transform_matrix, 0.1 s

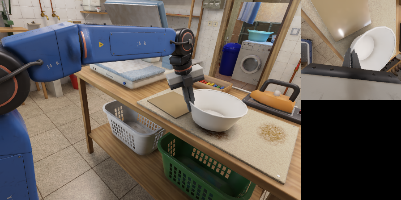R 617 -601 944, 4 -35 -94, 10 -93 35, 3. Camera 19 -394 1288, 88 -5 -47, -2 -100 7
matrix: 0.994 0.102 0.038 0.617 0.109 -0.930 -0.350 -0.601 -0.001 0.352 -0.936 0.944; gripper: 0.003

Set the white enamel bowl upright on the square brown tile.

matrix: 0.994 0.102 0.040 0.617 0.109 -0.925 -0.363 -0.601 -0.001 0.365 -0.931 0.982; gripper: 0.000
